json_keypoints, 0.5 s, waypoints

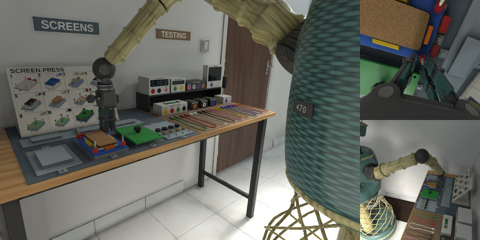R 685 -518 42, 0 1 -100, 57 -82 0, 23. Base. Camera 487 412 349, -10 -95 -29, -99 10 3
{"arm": {"points": [684.8, -518.8, 161.9, 672.6, -500.3, 42.0, 697.5, -535.7, 41.8]}, "base": [0.0, 0.0, 0.000]}

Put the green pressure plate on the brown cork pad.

{"arm": {"points": [675.4, -517.4, 201.9, 666.0, -497.4, 82.0, 684.2, -536.6, 81.8]}, "base": [0.7, 0.0, 0.001]}
